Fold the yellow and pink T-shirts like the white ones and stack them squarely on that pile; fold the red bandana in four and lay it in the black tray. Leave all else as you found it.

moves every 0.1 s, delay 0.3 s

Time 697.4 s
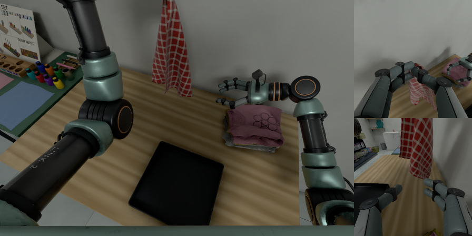C554 R537611352412537530531498595044t500469645i512530647m488530647e593618260 L489540374558551563562522425000t500505642i512494644m488495644e456582305 E500554

R497499495501505502500 L502498502490491492500
R497499495501505502500 L502498501491492492500
R498499496501504502500 L502498501491491492500
R498499496501504502500 L501499501491491492500
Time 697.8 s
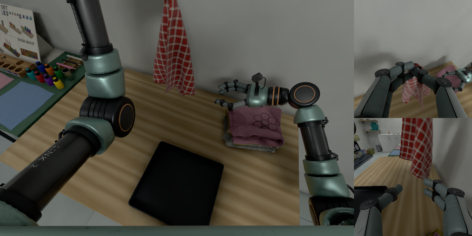C554 R537611351413535535537497593043t500470645i512529647m488529647e595619256 L490540375557554563572504431000t500505642i512494644m488495644e458580305 E500554

R497499496501504502500 L502499502491491492500
R497500496501504502500 L502499501491491492500
R497499496501504503500 L502498501491491492500
R498499496501504503500 L501498501491491493500
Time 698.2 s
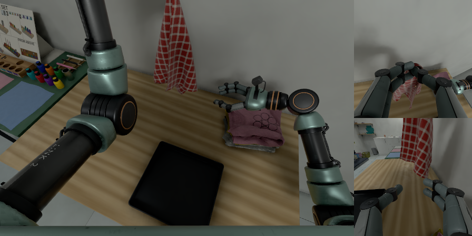C554 R536611350415532541543497590042t500470645i512529647m488529647e596620251 L491539377555556562580487441000t500505642i512494644m488495644e459578305 E500554

R498500495501504503500 L501498501491491493500
R497500496501504502500 L502498501491491492500
R497500496501504502500t500501500i500499500m500498500 L502499501492491492500
R497499496501503503500m500499500 L501498502492491492500
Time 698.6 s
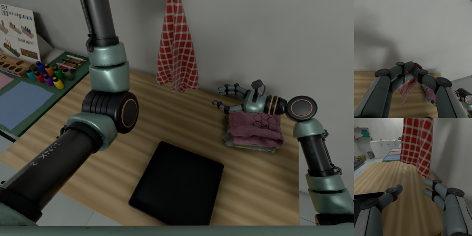C554 R535611349416529546548498588042t500470645i512529647m488529647e596620247 L492539378554557562584472453000t500505642i512494644m488495644e460576306 E500554

R498500495501503503500 L501498502491490492500
R498499496501504503500 L502498501492491493500
R498499496501504503500 L502499500493491493500
R498499497 L501499500495494496500
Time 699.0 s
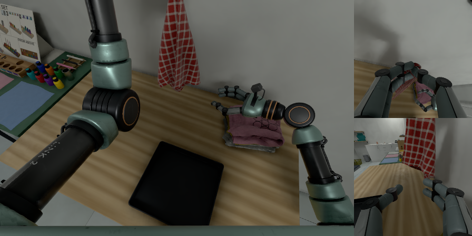C554 R534611347418525552553499585041t500470645i512528647m488528647e596621243 L493539379552560561585456471000t500504642i512494644m488495644e461574306 E500554

hold
hold
hold
hold
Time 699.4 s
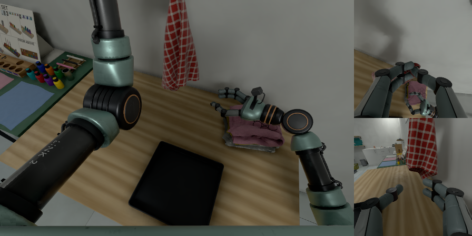C554 R534611347420521556557500582040t500471645i512528647m488528647e595622239 L494539380550561561583446486000t500504642i512494644m488495644e462573306 E500554

hold
hold
hold
hold
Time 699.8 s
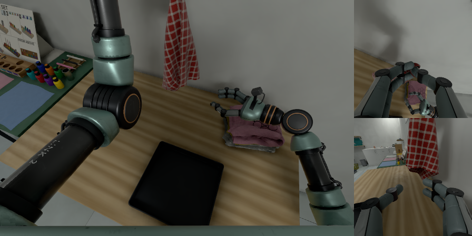C554 R534611346420521556557500582040t500471645i512528647m488528647e595622239 L494539380550562561583446486000t500504642i512494644m488495644e462573306 E500554

hold
hold
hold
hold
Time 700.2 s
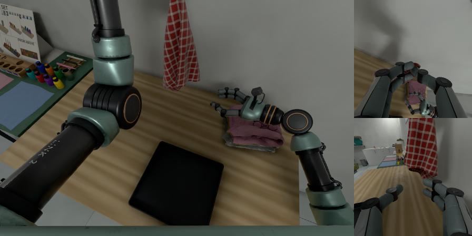C554 R534611347419521555557500582040t500471645i512528647m488528647e595622239 L494539380550562561583447486000t500504642i512494644m488495644e462573306 E500554

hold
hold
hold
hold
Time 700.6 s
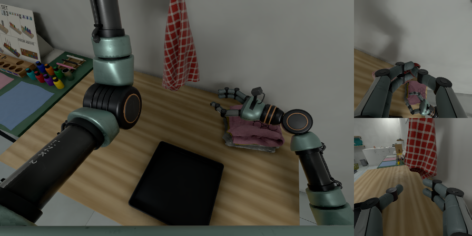C554 R534611347419521555557500582040t500471645i512528647m488528647e595622239 L494539380550562561583447486000t500504642i512494644m488495644e462573306 E500554

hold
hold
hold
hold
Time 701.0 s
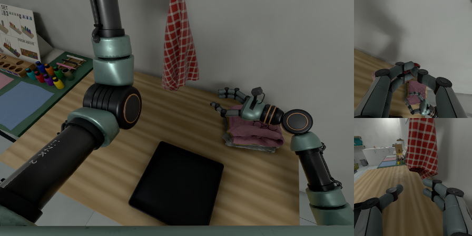C554 R534611347420521555557500582040t500471645i512528647m488528647e595622239 L494539380550562561583447486000t500504642i512494644m488495644e462573306 E500554

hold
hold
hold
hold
